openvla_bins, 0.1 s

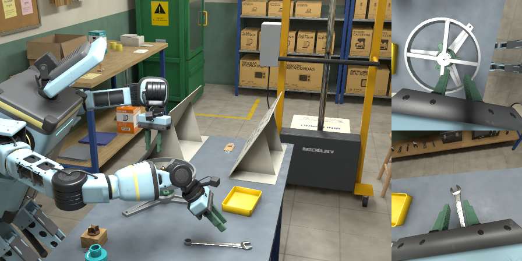R 81 286 1392, 64 74 22, -10 36 -93, 32. L -154 63 1663, -5 98 20, -93 -12 35, 34. Base. Camera 847, 0 -93 -36

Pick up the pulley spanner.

129 131 129 128 128 128 74 120 120 134 119 116 124 79 128 128 128
